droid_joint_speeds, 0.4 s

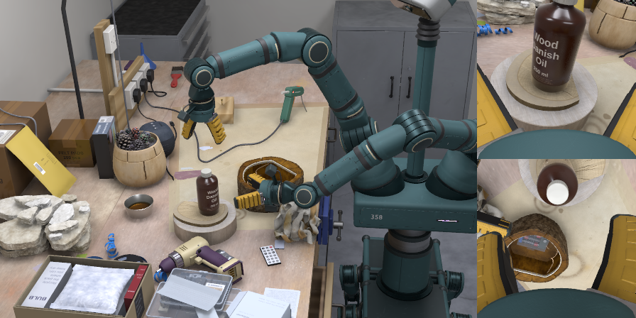R joints 1 10 -59 76 -2 82 136, 316 -620 1211, 0 0 -100, -24 -97 0, 70. L joints -45 74 17 78 112 36 25, 335 -516 1050, -17 -98 -9, -99 17 0, 87. Torso joints 98. Camera 1993 -215 2120, -85 -16 -50, -16 99 -4

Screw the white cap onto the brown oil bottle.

[0.00, 0.00, 0.00, -0.01, 0.00, 0.01, 0.00, 0.20, 0.00, -0.01, 0.00, 0.00, -0.02, 0.01, 0.01, 0.01, 0.000]
